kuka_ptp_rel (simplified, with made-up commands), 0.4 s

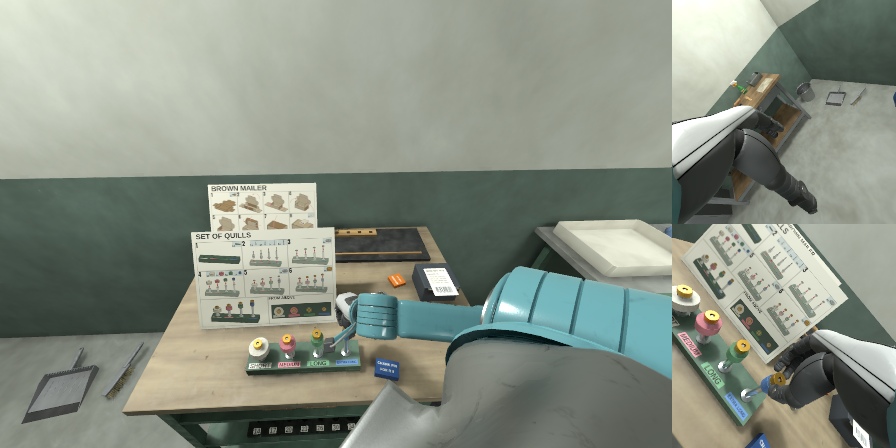R joints -18 48 -16 136 1 -84 72, 307 -328 973, 0 0 -100, 86 -50 0, 20, tips 15 30 124, 24 66 125, 6 64 124. L joints 37 120 -38 135 72 -56 71, 330 462 1231, 1 0 -100, -87 -50 -1, 96, tips 15 12 123, 21 -106 124, 4 -106 125. Torso joints 469. Base. Head -46 36. Camera 87 -62 1541, 56 -58 -59, -72 -70 0

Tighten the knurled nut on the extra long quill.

R: PTP_REL {A1 -7.83, A2 27.30, A3 1.31, A4 -6.38, A5 19.77, A6 42.86, A7 -22.59}
R: GRIP(23.2)
R: SET_thumb({thumb_x 0.0, thumb_y -2.4, thumb_z 0.0})
R: SET_middle({middle_x 0.0, middle_y 1.2, middle_z 0.0})
L: PTP_REL {A1 -0.03, A2 -0.04, A3 -0.02, A4 -0.10, A5 0.02, A6 0.04, A7 -0.08}
